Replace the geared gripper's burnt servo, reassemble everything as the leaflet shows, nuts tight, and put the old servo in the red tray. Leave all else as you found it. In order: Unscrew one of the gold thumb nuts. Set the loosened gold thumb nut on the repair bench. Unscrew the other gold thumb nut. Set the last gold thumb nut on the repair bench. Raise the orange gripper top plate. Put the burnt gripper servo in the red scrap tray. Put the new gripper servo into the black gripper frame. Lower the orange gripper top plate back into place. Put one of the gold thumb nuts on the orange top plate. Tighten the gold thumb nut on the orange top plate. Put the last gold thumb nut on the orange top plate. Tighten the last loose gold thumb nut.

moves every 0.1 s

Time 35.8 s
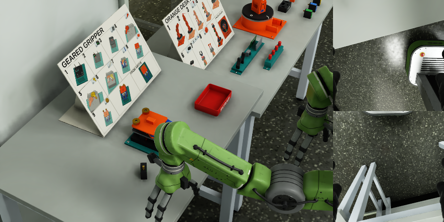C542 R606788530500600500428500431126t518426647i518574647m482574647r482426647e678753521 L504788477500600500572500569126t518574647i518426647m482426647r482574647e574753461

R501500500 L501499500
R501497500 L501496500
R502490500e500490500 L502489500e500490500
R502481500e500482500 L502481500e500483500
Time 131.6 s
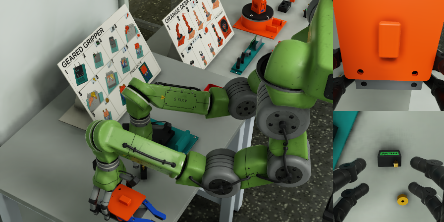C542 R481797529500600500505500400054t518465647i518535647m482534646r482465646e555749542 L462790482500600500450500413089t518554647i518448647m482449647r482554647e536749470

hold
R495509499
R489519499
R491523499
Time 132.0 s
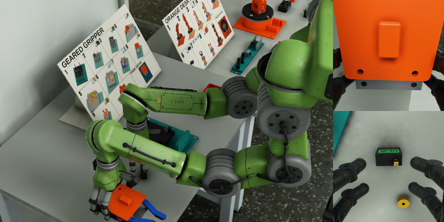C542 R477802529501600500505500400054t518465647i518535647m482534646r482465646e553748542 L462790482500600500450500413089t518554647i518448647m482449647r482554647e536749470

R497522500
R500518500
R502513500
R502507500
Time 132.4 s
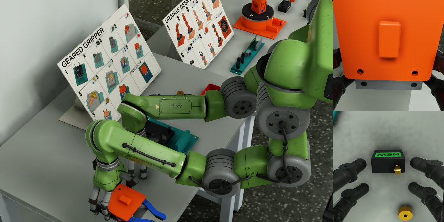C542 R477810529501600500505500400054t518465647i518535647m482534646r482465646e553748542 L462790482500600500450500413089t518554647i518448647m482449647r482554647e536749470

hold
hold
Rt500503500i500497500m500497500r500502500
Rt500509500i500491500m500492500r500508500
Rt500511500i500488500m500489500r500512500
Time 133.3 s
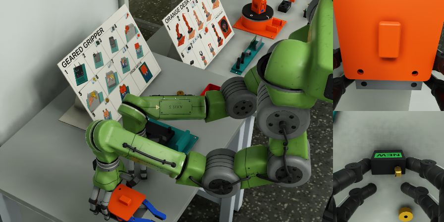C542 R477810529500600500505500400038t518474646i518527646m482524646r482476646e553748542 L462790482500600500450500413089t518554647i518448647m482449647r482554647e536749470

Rt500532486i500457478m500460479r500540479
Rt500542476i500444461m500449462r500551462
Rt500537480i500449468m500469478r500530479
Rt500530486i500456477m500480489r500520489
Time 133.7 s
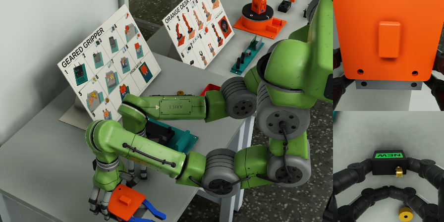C542 R477810529500600500505500400034t518476646i518526646m482505640r482495640e553748542 L462790482500600500450500413089t518554647i518448647m482449647r482554647e536749470

Rt500524491i500463484m500487495r500512495
Rt500517494i500472490m500495499r500505499
Rt500513496i500478493m500500501r500500501
Rt500511497i500482495m500504502r500496502
Rt500508498i500486497m500506503r500494503
Rt500507499i500489498m500508503r500492503
Rt500505499i500491498m500508503r500491503
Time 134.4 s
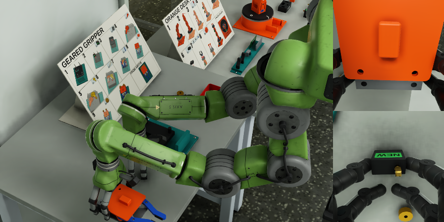C542 R477810529500600500505500400036t518475647i518526647m482512644r482488643e553748542 L462790482500600500450500413089t518554647i518448647m482449647r482554647e536749470

R502498500t500505499i500492498m500508502r500492502
Rt500504499i500494499r500494502
Rt500506498i500492498m500502500r500498500
Rt500509497i500487496m500496498r500504498
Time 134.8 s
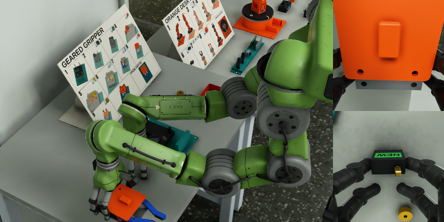C542 R477810528500600500505500400036t518474647i518526647m482518645r482482645e553748542 L462790482500600500450500413089t518554647i518448647m482449647r482554647e536749470

Rt500513496i500481494m500489496r500511496
R502493501t500516495i500477492m500486495r500514495
R502481502t500517494i500476491m500488495r500512495
R503468504t500515495i500479493m500496498r500504498
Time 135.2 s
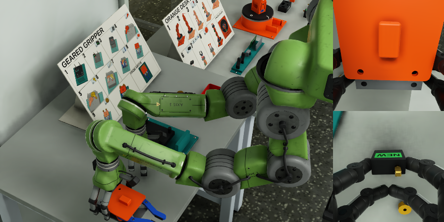C542 R477805529500600500505500400034t518475646i518526646m482506641r482493640e553748542 L462790482500600500450500413089t518554647i518448647m482449647r482554647e536749470

R504458509t500511497i500484496m500504502r500496502
R505456514500495501500t500508498i500488497m500508503r500492503
R507463517501486501500t500506499i500491498m500510504r500490504
R507475519502473502500t500504499i500493498m500509503r500491503
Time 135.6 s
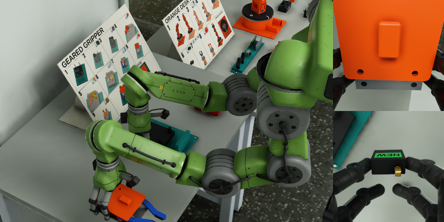C542 R479788535497600500519501402036t518474647i518526647m482514644r482485644e554747544 L462790482500600500450500413089t518554647i518448647m482449647r482554647e536749470

R507487520502459503500m500507502r500493502
R508495520503451504500t500507498i500491498m500501500r500499500
R508498521504448504500t500510497i500486496m500495498r500505498
R508499521505448505500t500515495i500480493m500488495r500512495
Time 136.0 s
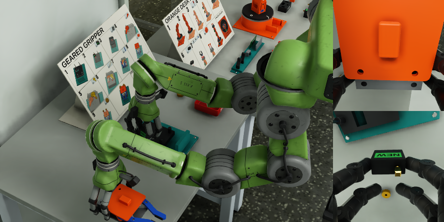C542 R481786544491600500580508440035t518475647i518526647m482515644r482484644e559749548 L462790482500600500450500413089t518554647i518448647m482449647r482554647e535749470

R508499522506448505500t500517494i500477492m500486495r500514495
R508499522508448505500t500517494i500476492r500511496
R508499522509448505500t500515496i500479494m500497500r500503500
R509500521510448504500t500512497i500483496m500503502r500497502
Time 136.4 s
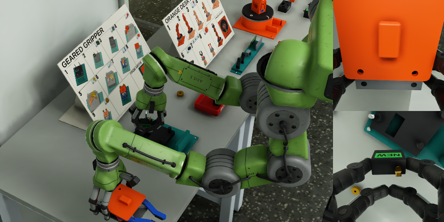C542 R483786553482598501597517514035t518475647i518526646m482507641r482493641e566752552 L462790482500600500450500413089t518554647i518448647m482449647r482554647e535749470

R508500521510449504500t500509498i500487497m500506503r500494503
R508502519511449505500t500507498i500489498m500508503r500492503
R507504517513449505500t500506499i500491498m500509503r500492503 Li500525498m500526499r500475499
R506510514511460504500t500505499i500492498m500507502r500493502
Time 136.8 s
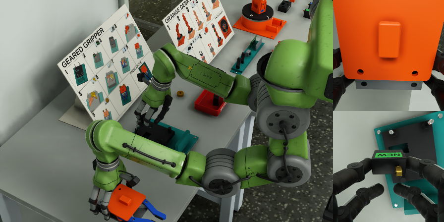C542 R486788561475597502559514579036t518475647i518527647m482515645r482485645e573755555 L462790482500600500450500413089t518554647i518448647m482449647r482554647e535749470

R505518511506479502500t500504499i500493498m500506501r500494501
R504524508502492501500t500504499i500494499m500504501r500495501
R502527504m500503501
R501522501t500506498i500492498m500499500r500501500
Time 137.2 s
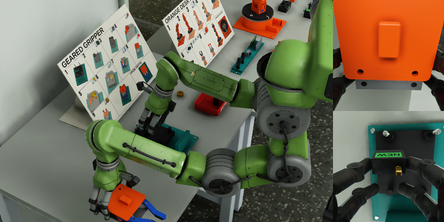C542 R486799564473596501549512587037t518475647i518527647m482520646r482480646e577758556 L462790482500600500450500413089t518554647i518448647m482449647r482554647e535749470

R501510500t500509497i500486496m500494498r500506498
hold
Rm500495498r500506498
Ri500487497r500502500
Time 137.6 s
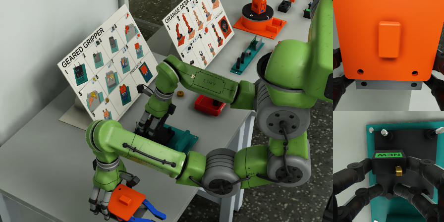C542 R486800564473596502549512586035t518475647i518526647m482514644r482486644e578759555 L462790482500600500450500413089t518554647i518448647m482449647r482554647e535749470

R502502500501501500500t500507498i500488497m500501500r500499500
R502508499t500506498i500490497m500502501r500497501
R501511498501500500500t500505499i500491498m500504501r500496501
R501509499501500500500m500503501
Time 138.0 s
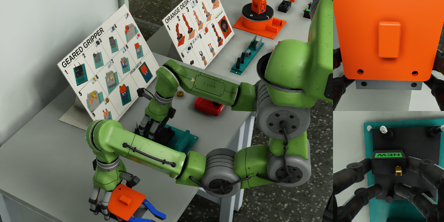C542 R486804563474596503549511586036t518475647i518526647m482516644r482483644e578760555 L462790482500600500450500413089t518554647i518448647m482449647r482554647e535749470

R502505500t500508498i500488497m500499500r500502500
R505502501t500511497i500485496m500495499r500505499
R506501502i500484496m500494498r500506498
R506499502t500510497i500486496m500497499r500503499
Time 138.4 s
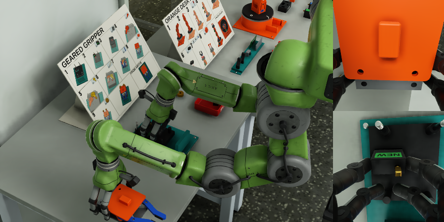C542 R488805564473596504549511586035t518475647i518526647m482512643r482487643e580760555 L462790482500600500450500413089t518554647i518448647m482449647r482554647e535749470

R503500501500500497500t500508498i500489498m500502501r500498501
R500501501500500492500t500506498i500491498m500505502r500495502
R497502501499499489500i500493499m500506502r500494502
R496502501499499487500t500505498i500494498m500505501r500495501
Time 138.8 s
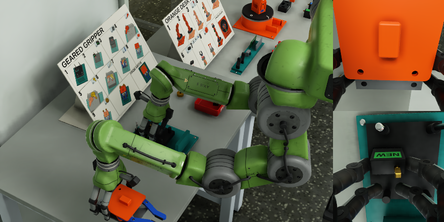C542 R487806564485599503549505587036t518474647i518526647m482516645r482483645e574758555 L462790482500600500450500413089t518554647i518448647m482449647r482554647e535749470

R498501501499500490500t500505499i500495499m500504501r500496501
Rt500507499i500491498m500499500r500501500
R502498500500500499500t500511498i500485496m500493498r500507498
Rt500516495i500479493m500486495r500514495
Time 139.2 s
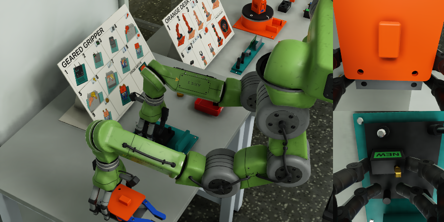C542 R487806564492600502550502587035t518474647i518526647m482515645r482485645e568754556 L462790482500600500450500413089t518554647i518448647m482449647r482554647e536749470

Rt500514495i500482494m500490496r500510496
R501500501500500499500t500510497i500488496m500501500r500499500
R499503501500500497500t500507498i500490497m500508503r500492503
R498504500500500495500t500506499i500492498m500510504r500490504
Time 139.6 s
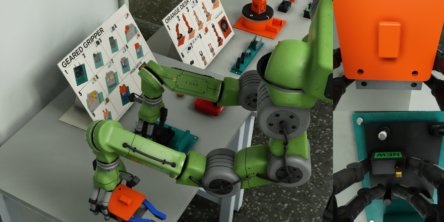C542 R486807564496600502550500587035t518475647i518526647m482513644r482487644e566753556 L462790482500600500450500413089t518554647i518448647m482449647r482554647e535749470

R498505500500500495500t500505499i500493498m500507502r500493502
R499503500500500496500i500494499m500505501r500495501
Rt500505499i500495499m500504501r500496501
Ri500493498m500501500r500499500
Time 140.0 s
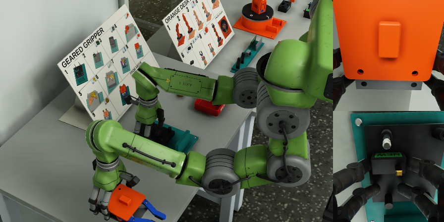C542 R485808564500600502550498587036t518475647i518527647m482519646r482480646e562751556 L462790482500600500450500413089t518554647i518448647m482449647r482554647e536749470

Rt500508498i500488497m500496499r500504499
Rt500510497i500486496m500493498r500507498
Rt500505498i500493498m500497499r500503499
Rt500499500i500501500m500503501r500497501
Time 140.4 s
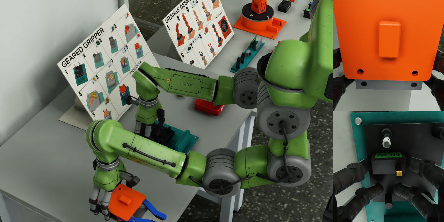C542 R485808564500600502550498587036t518475647i518527647m482515644r482485644e562751556 L462790482500600500450500413089t518554647i518448647m482449647r482554647e535749470

Rm500506501r500494501
Rt500498500i500502500m500506501r500494501
Rt500498500i500502500m500505501r500495501
Rt500497500i500503500m500504500r500496500
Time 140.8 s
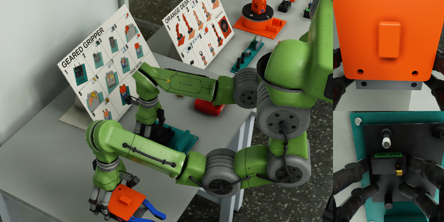C542 R485808564500600502550498587041t518472647i518529647m482521646r482478646e562751556 L462790482500600500450500413089t518554647i518448647m482449647r482554647e535749470

Rt500492500i500508500m500512501r500489501
Rt500494500i500505500r500489501
Rm500510501
Rr500495500
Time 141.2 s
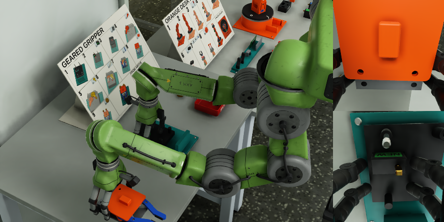C542 R485808564500600502550498587052t518466647i518534647m482532647r482468647e562751556 L462790482500600500450500413089t518554647i518448647m482449647r482554647e535749470

hold
hold
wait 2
R501490500 L505499516
R501478500499500500500 L508499532
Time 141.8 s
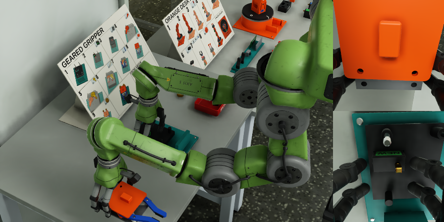C542 R485805563500600502550498587052t518466647i518534647m482534647r482466646e562751556 L463790486500600500450500413089t518554647i518448647m482449647r482554647e536749471

R502465501 L510498539
R503459506498500500500t500503500i500497500m500497500r500503500 L511498539
R509469520498501500500t500505500i500494500m500495500r500505500 L510498538
R516485534t500505500m500495500 L509499538
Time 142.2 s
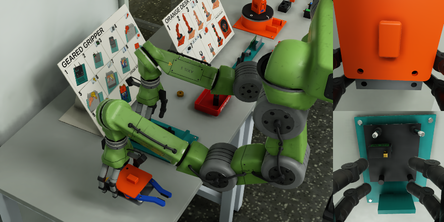C542 R488792569500600500550500586046t518469647i518531647m482531647r482469647e562746558 L466790503500600500450500413089t518554647i518448647m482449647r482554647e536750476

R520496542500502499500t500506500i500494500m500495500r500505500 L510499538
R521500545t500505500i500495500m500495500r500505500 L510498538
R521502546500502500500t500506499i500491498m500491498r500508499 L510499538
R520502545500502500500t500517494i500475491m500475491r500524492 L509499538
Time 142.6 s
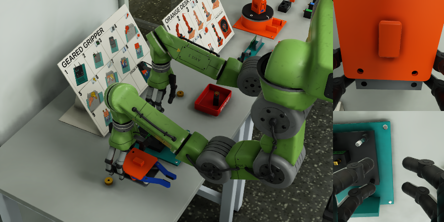C542 R496792589500600499553501585031t518476646i518523646m482523646r482476646e567747565 L470790520500600500450500413089t518554647i518448647m482449647r482554647e534750482

R520502544t500503499i500495499m500495499r500504499 L509498537
R521503544501502499500t500496501i500506502m500506502r500495502 L509498536
R521504544501502500500r500488504 L509499537
R520507542500502500500 L509499537
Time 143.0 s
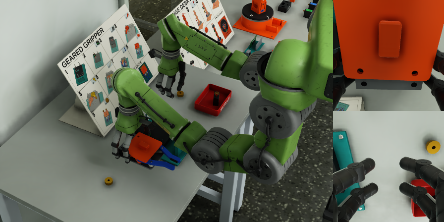C542 R504794608500600500555500584032t518476646i518523647m482523646r482477646e571747572 L473791536500600499450500413089t518554647i518448647m482449647r482554647e532749490

R519514539 L510499537
R519521535i500501500m500501500 L510499537
R518527529501500500500 L509498536
R515528524 L509498536
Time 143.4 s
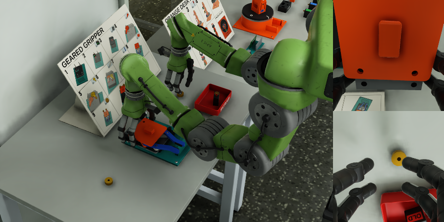C542 R511804623501600499555501583034t518475646i518525647m482525647r482475646e574749578 L477790553500600499450500413089t518554647i518448647m482449647r482554647e530747499

R509518513 L509499536
R504505503 L509498536
L509498537
R501499498 L509499535
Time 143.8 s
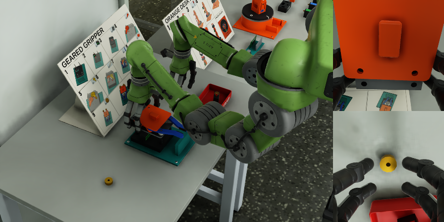C542 R513808626500600500555500583034t518475646i518525647m482525647r482475646e575751580 L480791569500600499450499413089t518554647i518448647m482449647r482554647e528743509

L506505524
L503510512
L501508503
hold
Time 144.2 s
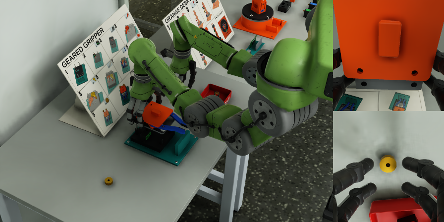C542 R513808626500600500555500583034t518475646i518525647m482525647r482475646e575751579 L481794575500600500450500413089t518554647i518448647m482449647r482554647e528742514

hold
hold
hold
hold
R500499499 L501499498
